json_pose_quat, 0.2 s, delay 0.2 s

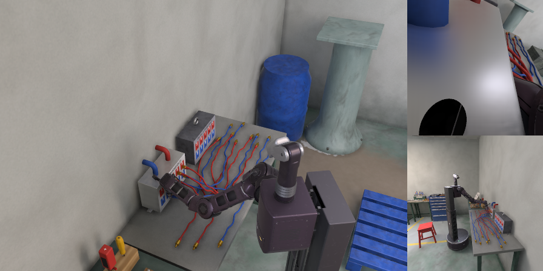R 440 -519 51, 33 -4 -94, -68 -70 -21, 9, tips 7 34 102, 20 56 107, 3 56 107, -9 36 47, -19 35 43. Base. Camera 367 852 1508, -6 -78 -62, -99 10 -3
{"arm": {"position": [0.440, -0.519, 0.051], "rotation": [0.048, -0.908, 0.384, -0.160], "gripper": 0.009, "thumb": [0.007, 0.034, 0.102], "index": [0.020, 0.056, 0.107], "middle": [0.003, 0.056, 0.107], "ring": [-0.009, 0.036, 0.047], "little": [-0.019, 0.035, 0.043]}, "base": [0.000, 0.000, 0.000]}

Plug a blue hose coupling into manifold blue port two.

{"arm": {"position": [0.437, -0.515, 0.057], "rotation": [0.050, -0.911, 0.371, -0.171], "gripper": 0.022, "thumb": [0.008, 0.024, 0.103], "index": [0.020, 0.062, 0.106], "middle": [0.003, 0.063, 0.107], "little": [-0.019, 0.036, 0.043]}, "base": [0.001, 0.000, 0.003]}
